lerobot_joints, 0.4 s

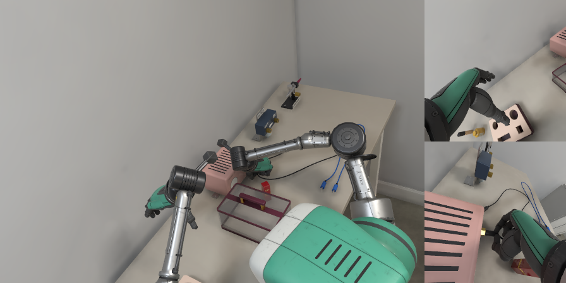R joints -12 137 37 96 92 -97 142, 612 -372 30, 21 -4 -98, -24 -97 -1, 0, tips 13 40 105, 19 55 109, 6 45 63, -10 43 56, -22 42 51. L joints 156 24 -78 81 90 -103 57, 563 48 280, 0 0 -100, -100 0 0, 96, tips 15 12 123, 21 -106 124, 4 -106 125, -13 -107 122, -28 -104 102. Torso joints 37. Base. Camera -24 455 1053, 55 -56 -62, -79 -59 -17
{"right_j1.pos": -11.7, "right_j2.pos": 137.0, "right_j3.pos": 37.5, "right_j4.pos": 95.7, "right_j5.pos": 91.7, "right_j6.pos": -96.8, "right_j7.pos": 141.5, "right_grip.pos": 0, "right_thumb_x.pos": 13.2, "right_thumb_y.pos": 40.0, "right_thumb_z.pos": 104.7, "right_index_x.pos": 18.6, "right_index_y.pos": 55.0, "right_index_z.pos": 108.7, "right_middle_x.pos": 6.5, "right_middle_y.pos": 45.4, "right_middle_z.pos": 62.9, "right_ring_x.pos": -9.9, "right_ring_y.pos": 42.9, "right_ring_z.pos": 56.0, "right_little_x.pos": -21.8, "right_little_y.pos": 41.8, "right_little_z.pos": 50.7, "left_j1.pos": 156.1, "left_j2.pos": 24.4, "left_j3.pos": -77.7, "left_j4.pos": 81.1, "left_j5.pos": 90.2, "left_j6.pos": -103.5, "left_j7.pos": 57.0, "left_grip.pos": 100, "left_thumb_x.pos": 15.1, "left_thumb_y.pos": 12.0, "left_thumb_z.pos": 123.1, "left_index_x.pos": 21.1, "left_index_y.pos": -105.7, "left_index_z.pos": 124.2, "left_middle_x.pos": 4.0, "left_middle_y.pos": -106.2, "left_middle_z.pos": 125.3, "left_ring_x.pos": -12.5, "left_ring_y.pos": -106.9, "left_ring_z.pos": 121.5, "left_little_x.pos": -28.1, "left_little_y.pos": -104.4, "left_little_z.pos": 102.2, "t1.pos": 36.9, "forward.pos": 0.0, "left.pos": 0.0, "turn_left.pos": 0.0}

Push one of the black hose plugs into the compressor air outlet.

{"right_j1.pos": -9.4, "right_j2.pos": 134.7, "right_j3.pos": 36.5, "right_j4.pos": 99.2, "right_j5.pos": 89.7, "right_j6.pos": -96.1, "right_j7.pos": 139.6, "right_grip.pos": 0, "right_thumb_x.pos": 18.0, "right_thumb_y.pos": 45.7, "right_thumb_z.pos": 101.9, "right_index_x.pos": 20.7, "right_index_y.pos": 42.9, "right_index_z.pos": 102.7, "right_middle_x.pos": 6.5, "right_middle_y.pos": 45.5, "right_middle_z.pos": 63.0, "right_ring_x.pos": -10.1, "right_ring_y.pos": 43.1, "right_ring_z.pos": 55.9, "right_little_x.pos": -21.2, "right_little_y.pos": 41.4, "right_little_z.pos": 51.0, "left_j1.pos": 156.1, "left_j2.pos": 24.4, "left_j3.pos": -77.7, "left_j4.pos": 81.2, "left_j5.pos": 90.2, "left_j6.pos": -103.5, "left_j7.pos": 57.0, "left_grip.pos": 100, "left_thumb_x.pos": 15.1, "left_thumb_y.pos": 12.0, "left_thumb_z.pos": 123.1, "left_index_x.pos": 21.1, "left_index_y.pos": -105.7, "left_index_z.pos": 124.2, "left_middle_x.pos": 4.0, "left_middle_y.pos": -106.2, "left_middle_z.pos": 125.3, "left_ring_x.pos": -12.5, "left_ring_y.pos": -106.9, "left_ring_z.pos": 121.5, "left_little_x.pos": -28.1, "left_little_y.pos": -104.4, "left_little_z.pos": 102.2, "t1.pos": 36.9, "forward.pos": 0.3, "left.pos": 0.0, "turn_left.pos": 0.1}
